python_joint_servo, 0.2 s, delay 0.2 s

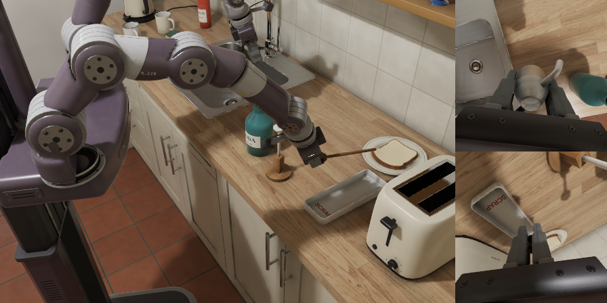R joints -9 42 49 45 36 24 -26, 613 -48 152, 35 29 -89, -14 96 26, 11. L joints 23 28 27 83 -1 21 156, 530 388 254, 31 14 -94, -1 -99 -15, 47. Torso joints 931. Base. Camera 342 -906 907, 4 78 -63, 99 -11 -6
right.servo_j([-0.157, 0.741, 0.849, 0.789, 0.621, 0.413, -0.462])
right.gripper.move(0.011)
left.servo_j([0.399, 0.492, 0.480, 1.445, -0.012, 0.374, 2.722])
left.gripper.move(0.047)
torso.move(0.931)
base.move(0.000, 0.000, 0.000)

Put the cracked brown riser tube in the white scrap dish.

right.servo_j([-0.125, 0.935, 0.746, 0.713, 0.311, 0.377, -0.560])
right.gripper.move(0.008)
left.servo_j([0.400, 0.488, 0.480, 1.448, -0.011, 0.374, 2.720])
left.gripper.move(0.037)
